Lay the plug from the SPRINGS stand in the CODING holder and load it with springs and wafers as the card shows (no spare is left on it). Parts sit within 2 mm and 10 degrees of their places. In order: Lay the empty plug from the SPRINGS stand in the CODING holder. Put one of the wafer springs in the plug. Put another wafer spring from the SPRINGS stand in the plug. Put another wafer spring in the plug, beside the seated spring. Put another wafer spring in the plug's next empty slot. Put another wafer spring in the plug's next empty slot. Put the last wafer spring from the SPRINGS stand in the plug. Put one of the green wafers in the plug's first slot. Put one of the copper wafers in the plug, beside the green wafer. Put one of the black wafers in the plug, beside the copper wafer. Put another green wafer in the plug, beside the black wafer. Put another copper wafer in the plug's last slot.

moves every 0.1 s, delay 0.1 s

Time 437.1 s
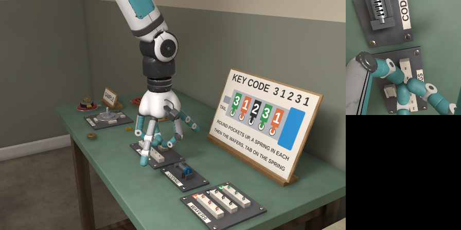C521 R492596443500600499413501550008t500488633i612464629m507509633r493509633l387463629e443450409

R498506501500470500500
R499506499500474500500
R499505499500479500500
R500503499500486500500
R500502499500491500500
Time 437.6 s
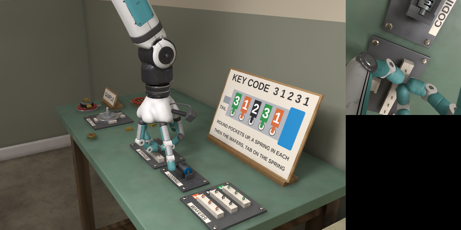C521 R491600444500600500400500499008t500488633i612464629m507509633r493509633l387463629e444453410

R500502498
hold
R500500499
hold
hold
hold
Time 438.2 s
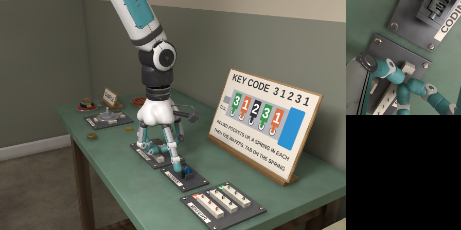C521 R491601444500600500400500491008t500488633i612464629m507509633r493509633l387463629e444454410

R500501497
R500503495
R500504496
R500503497
R500503498
R500503499
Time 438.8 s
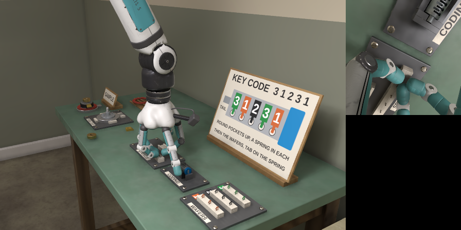C521 R491603443500600500400500491008t500488633i612464629m507509633r493509633l387463629e445455410

R500502499
R500501499
R500501499
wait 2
R500498499
R499497499r500501501
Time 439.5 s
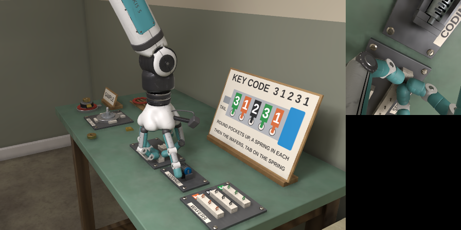C521 R491604443500600500400500491007t500488632i612464629m507509632r493509632l387463629e445456410

R499497499
hold
hold
R500499499
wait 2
Rt500502500m499499500r501498500
Rt500505500m497496500r503496500
hold
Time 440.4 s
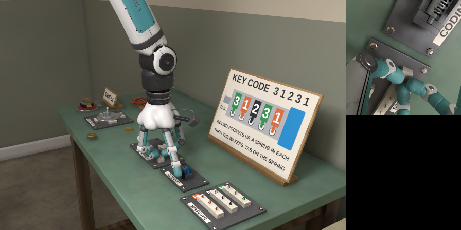C521 R491603443500600500400500491008t500488633i612464629m508510633r493510633l387463629e445455410

Rt500505500m496496500r504495501
Rt500502500m496496501
Rt500505496i498500502m495496495r505495495l502501502
Rt500508494i494502505m493494493r507493493l506502505
R500499499t500503498m498498497r502497497
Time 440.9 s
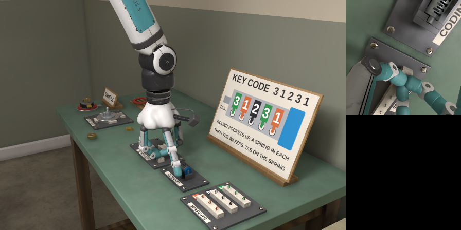C521 R491603443500600500400500491000t500494633i612463629m505505634r495505635l388463629e445455410

Rt500508494i494502505m494494493r506493493l506502505
Rt500515487i494502505m490489487r510488487l506502505
R499498499t500518483i494502505m488486483r512485483l506502505
R499498499i494502504r512485483l506502504
R499498499i494502504l506502504
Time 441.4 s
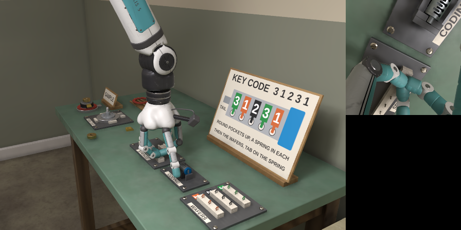C521 R491603443500600500400500491000t500495632i603466637m505505633r496505634l396466637e445455410

Ri494502504l506502504
Ri493502504l507502504
R499499499i493502504l506502503
Rl504502502
Ri495502502l504502502
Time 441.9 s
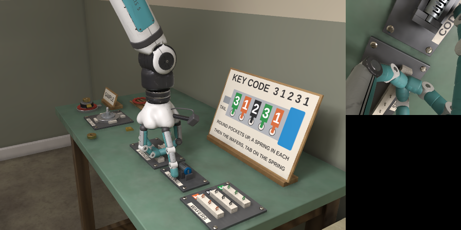C521 R491603443500600500400500491000t500495632i594469643m506505633r495505634l406469643e445455410

Rl504501502
hold
hold
hold
hold
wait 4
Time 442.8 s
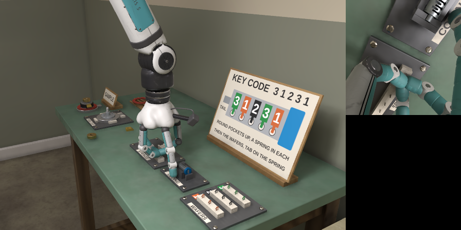C521 R491603443500600500400500491000t500495632i589471645m506505633r495505634l411471645e445455410

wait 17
R500498499
hold
R500498499
R499498499
R499496499
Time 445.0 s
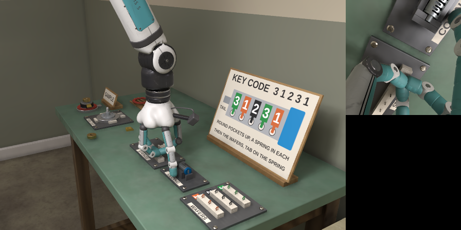C521 R491602443500600500400500491000t500495632i589471645m506505633r495505634l411471645e445455410

R500495499
R500492499
R501489497
R506488490
R512489482
